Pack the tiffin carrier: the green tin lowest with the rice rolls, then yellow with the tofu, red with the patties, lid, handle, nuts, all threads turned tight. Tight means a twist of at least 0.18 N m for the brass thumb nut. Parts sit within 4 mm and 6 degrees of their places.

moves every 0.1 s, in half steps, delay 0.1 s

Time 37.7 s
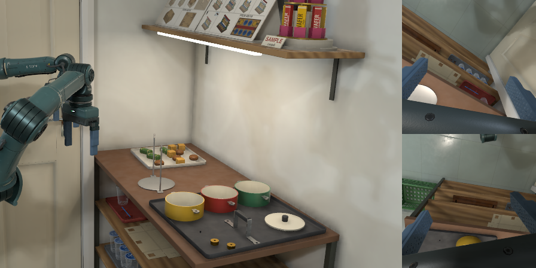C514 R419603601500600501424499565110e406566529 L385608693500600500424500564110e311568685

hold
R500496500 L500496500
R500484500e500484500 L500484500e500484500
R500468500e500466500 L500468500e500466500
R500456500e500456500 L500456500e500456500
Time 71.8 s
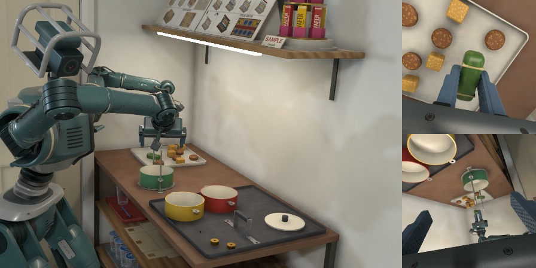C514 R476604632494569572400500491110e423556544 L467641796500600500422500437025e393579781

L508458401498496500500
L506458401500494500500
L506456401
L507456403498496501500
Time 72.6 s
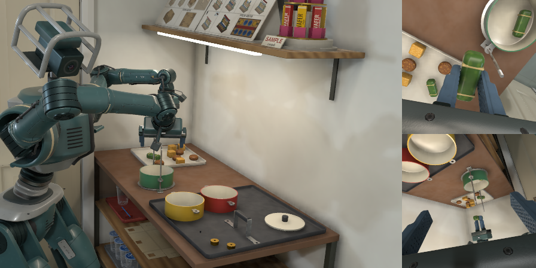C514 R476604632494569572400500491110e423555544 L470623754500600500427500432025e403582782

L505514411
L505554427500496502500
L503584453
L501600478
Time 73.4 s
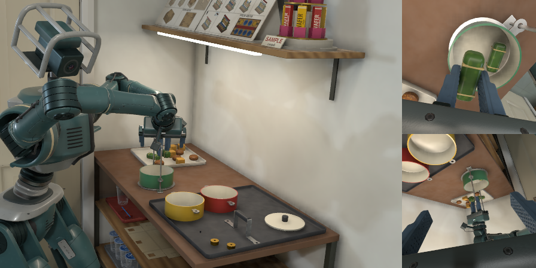C514 R476604632494569572400500491110e423555544 L471651734499600500429500430025e415586782

L500580500
L500570500
L500554500
L500540500498500500506
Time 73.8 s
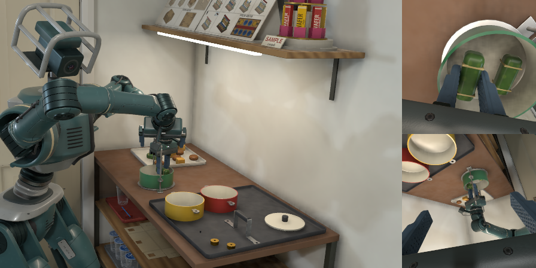C514 R476604632494569572400500491110e423555544 L471668734500600500429500430025e419589782

L500520502
hold
L500500500
hold
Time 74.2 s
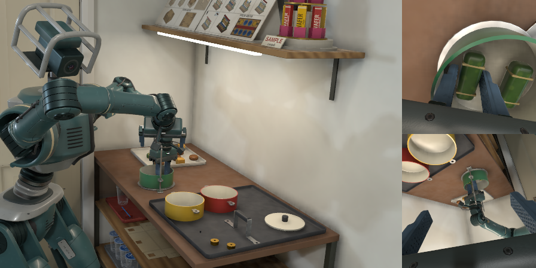C514 R476604632494569572400500491110e423555544 L471672734500600499429499430031e420590782

hold
hold
L500468500
L500434500500500498540
L500408500502500499540
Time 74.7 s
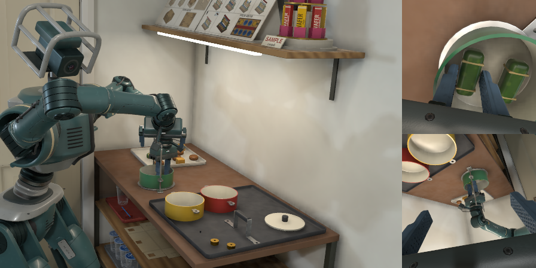C514 R476604632494569572400500491110e423555544 L471665734500600499429500430034e417587782

L500396500502500500540
L502390500500500502534e481494502
L500390502e487502501
L499390506500502502500e493506502
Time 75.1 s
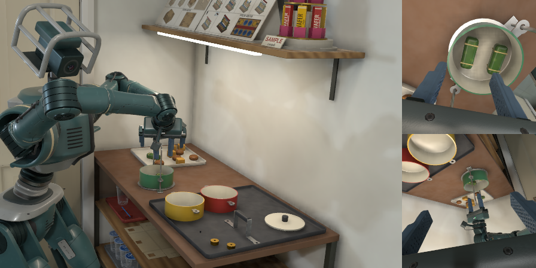C514 R476604632494569572400500491110e423556544 L471642734500600500429500430070e413585782

L496394516500508502500
L492410541498520501500
L486436567495534503500
L479474587493544502500
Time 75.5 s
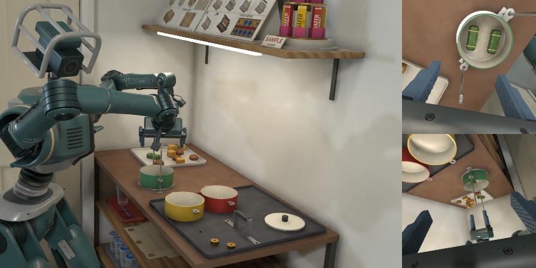C514 R476604632494569572400500491110e423556544 L469623743499600498419498441077e407583783

L476508599491550502500e423482494
L475530601492552500500
L478540600492552500500
L478542600492550500500
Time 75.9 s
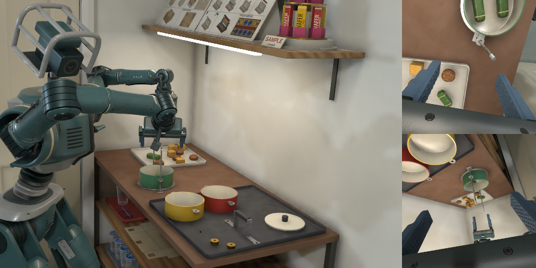C514 R476604632494569572400500491110e423556544 L464628764496600492403494474077e392580781

L476540599492550498500
L476542599492550498500
L476542599492552498500
L478542598490552498500
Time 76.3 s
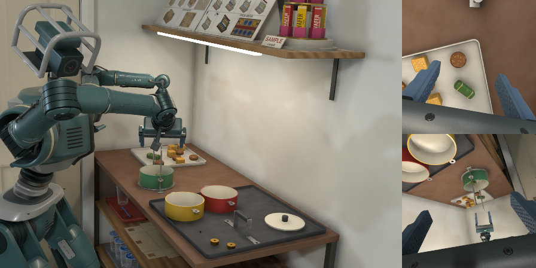C514 R476604632494569572400500491110e423556543 L459637786493599488401495512077e388580780

L479542596491550496500e515522508
L481550586493544496500
L484558572493538496500
L490562551495528497500
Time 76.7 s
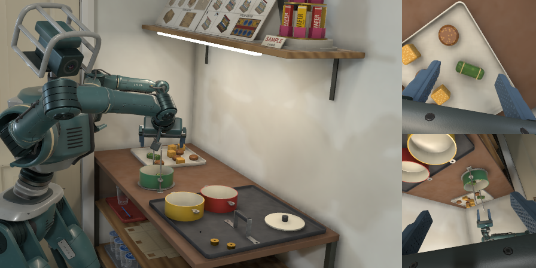C514 R476604632494569572400500491110e423555543 L454648804491598483410499543077e392584782

L494562532499518498500
L497558514
L499552504
L500530502500502500500
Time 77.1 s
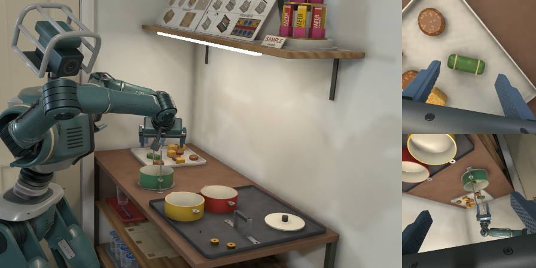C514 R476604632494569572400500491110e423555543 L453660809490598483413500550077e396587783

hold
L500500500500500500500
hold
L500504498
L500524498
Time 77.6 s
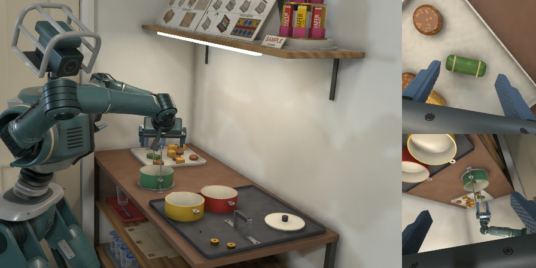C514 R476604632494569572400500491110e423555544 L453662809490598483414500550077e396587783

L502546500
L502554500
L500546500
L498526500
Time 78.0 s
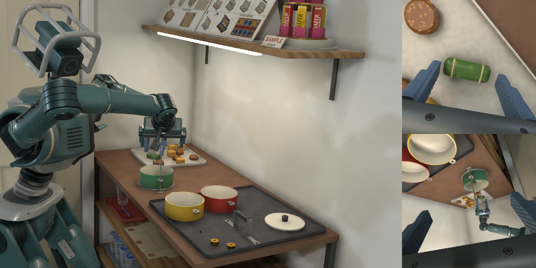C514 R476604632494569572400500491110e423555544 L454671809490598482414500550077e400588783

hold
L500500500
L500500500500500500497
hold
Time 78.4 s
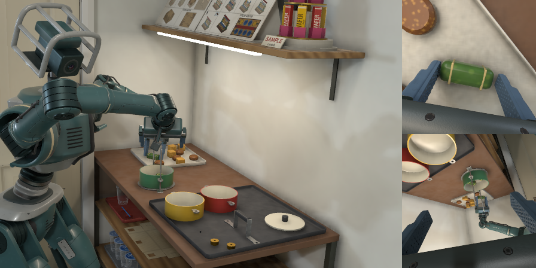C514 R476604632494569572400500491110e423555543 L453673809490598483414500550077e400589783

hold
L500500500500500500497
hold
L500500500500500500497
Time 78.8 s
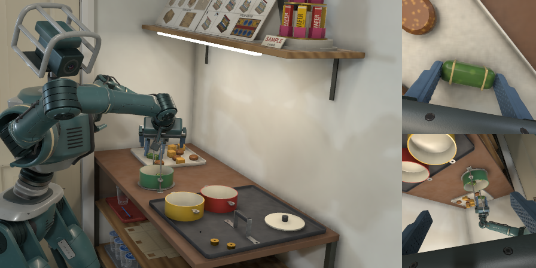C514 R476604632494569572400500491110e423555544 L453673809490598483414500550071e400589783

hold
L500500500500500500497
hold
hold
hold
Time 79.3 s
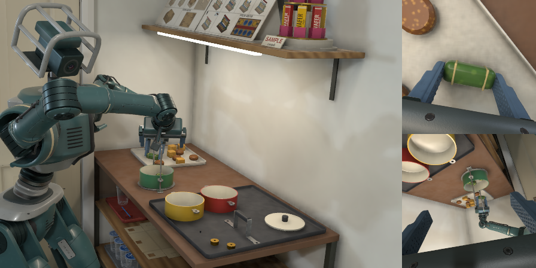C514 R476604632494569572400500491110e423555544 L453673809490598483414500550066e400589783

hold
L500468500500500500497e484500498
L500436500500500500496
L500410500
L500396500
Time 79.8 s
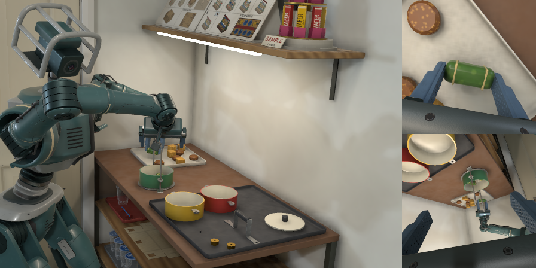C514 R476604632494569572400500491110e423556544 L453661809490598483414500550063e396587783

L500390500
L501390496e488490497
L504392484
L505398470500502500500e489474493
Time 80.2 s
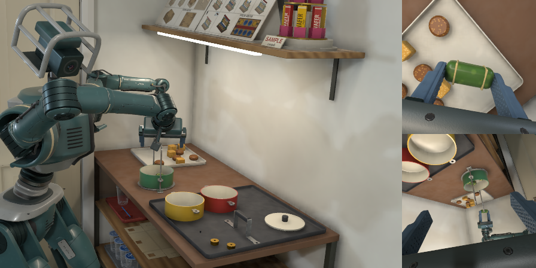C514 R476604632494569572400500491110e423556544 L454638807490598483413500550062e393584782

L506410448500506500500e490452489
L512426425500508500500e488436483
L516450409500508502500e492446484
L517468397500510502500
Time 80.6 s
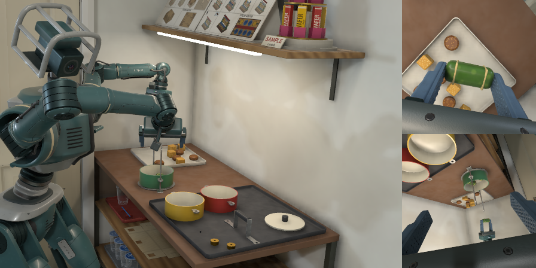C514 R476604632494569572400500491110e423556544 L456621793489598484416500554062e390573779

L518482393498510500500
L518488391498510500500
L518488391498510500500
L519488389498510500500
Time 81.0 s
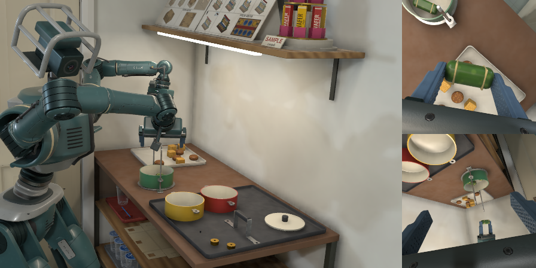C514 R476604632494569572400500491110e423556544 L460618769488598485421499561062e391571779

L518488391498510500500
L518492393498510500500
L518500393498510501500
L517512395498510501500
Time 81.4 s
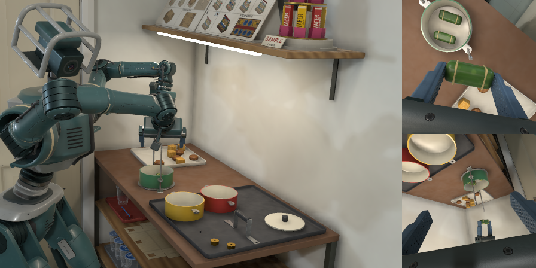C514 R476604632494569572400500491110e423555544 L463616746487598486425500567062e401574781

L514540407498510500500
L512568425498508500500
L507590452
L506604477
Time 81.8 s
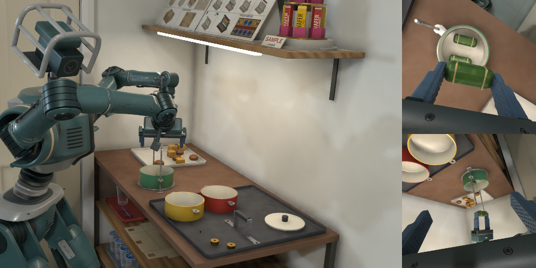C514 R476604632494569572400500491110e423555544 L466629730486598486429499571062e413581782

L502610492
L500608498
L500600500
L500594500
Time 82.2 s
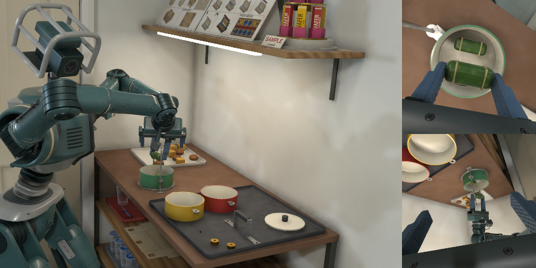C514 R476604632494569572400500491110e423556544 L466653729485598486429500571062e416582782

L500584500
L500572500
L500558500
L500542500500500498510
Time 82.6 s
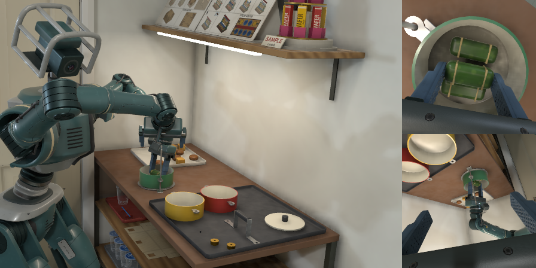C514 R476604632494569572400500491110e423556544 L466669729486598486429500571062e420587782

L500522500
hold
hold
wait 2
L500474500
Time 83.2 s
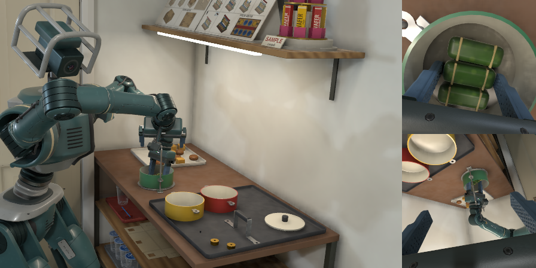C514 R476604632494569572400500491110e423556544 L466672729486598486429500571072e421588782

L500446500
L502422499
L503412495
L509406488502500500500
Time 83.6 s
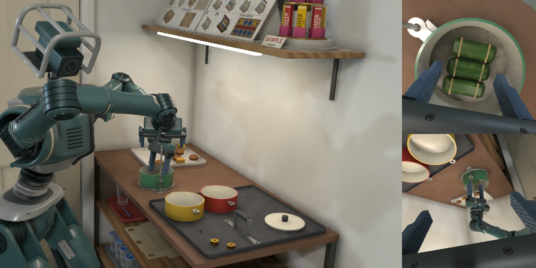C514 R476604632494569572400500491110e423556544 L466659729487598486429500571072e417583782

L514408477502500499500
L520410470503502497500
L523412466505502497500
L523414464505500497500
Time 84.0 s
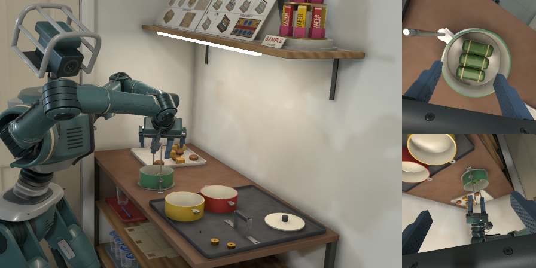C514 R476604632494569572400500491110e423556544 L469639724489599488430500571072e423590781

L523420466503500497500
L519434472503500497500e577554471
L513452479e563524470
L507474487502500500500e535508484
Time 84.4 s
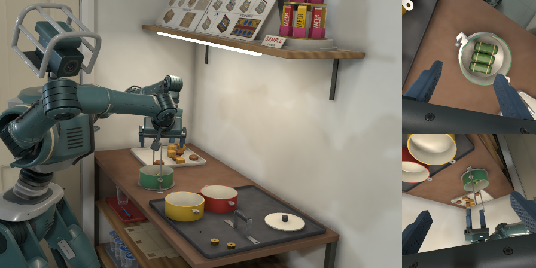C514 R476604632494569572400500491110e423555544 L473623717491599490430501571072e438601776

hold
L500500500
hold
B499500500
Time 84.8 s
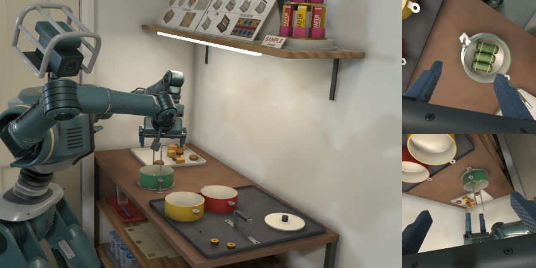C514 R476604632494569572400500491110e423556544 L474621716491599491430500571072e440602775

B494504500
B486512500
B476521500
B469527501
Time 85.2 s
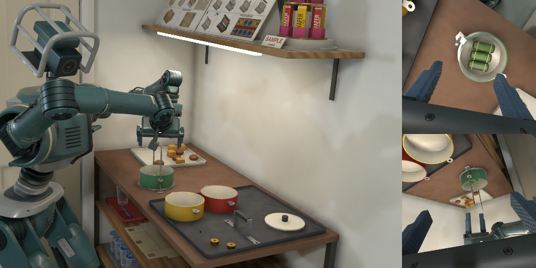C514 R472604637494569572400500491110e419556549 L470621722490599491430500571072e435602781

B465530501
B464530500
B467527500
B473523500
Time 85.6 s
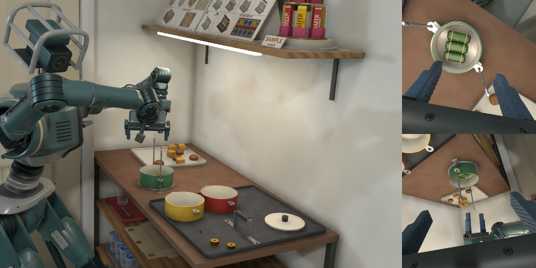C514 R460604654494569572400500491110e407556565 L457621738491599491430500571072e423602796

B481516500
L502500499 B491507500
hold
hold
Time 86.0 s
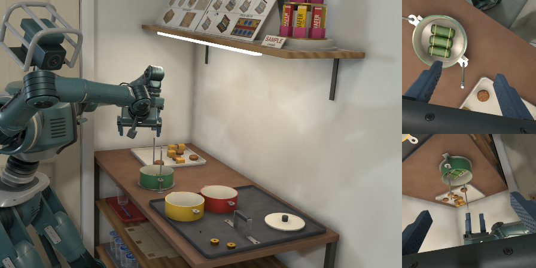C514 R456604659494570572400500491110e403556570 L453621743491599491430500571072e419602802

hold
hold
hold
hold
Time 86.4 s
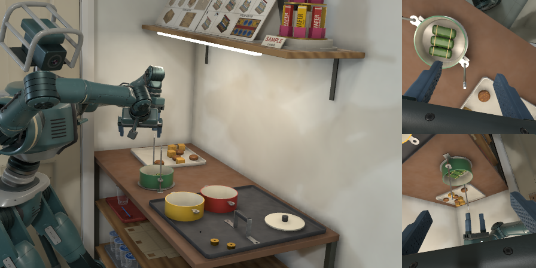C514 R456604659494569572400500491110e403556570 L454621743491599491430500571072e419602801

L516500475500494500460e531504483
L535502451500488500460e557512469
L550502430500484500460e575508453
L557504419498480500460e575494446
